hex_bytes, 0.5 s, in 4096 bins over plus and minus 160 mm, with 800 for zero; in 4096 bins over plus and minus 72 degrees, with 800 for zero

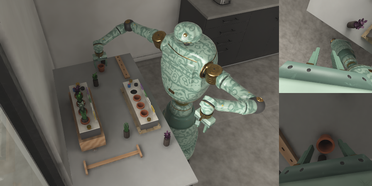R -320 1383 1635, 0 100 1, -94 0 -33, 80. L 361 1196 865, 1 100 0, -60 0 80, 38. Base. Camera 1438, 0 72 69, 100 0 0

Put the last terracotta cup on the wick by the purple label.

8038058028057FF800C50800800800800800800A84800800800
